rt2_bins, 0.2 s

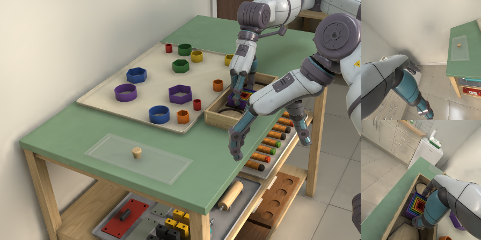R 586 -107 47, 0 1 -100, 33 94 1, 47, tips 22 12 154, 21 104 155, 9 55 78. L 468 442 257, 0 0 -100, -94 -35 0, 119, tips 22 14 152, 30 -130 154, 6 -130 154. Base. Camera 435 1254 843, 22 -81 -54, -97 -22 -6

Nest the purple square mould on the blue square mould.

0 128 128 127 128 128 128 187 128 128 128 128 128 128 128 128 128 128 128 128 128 128 128 0 128 128 128 128 128 128 128 128 128 128 128 128
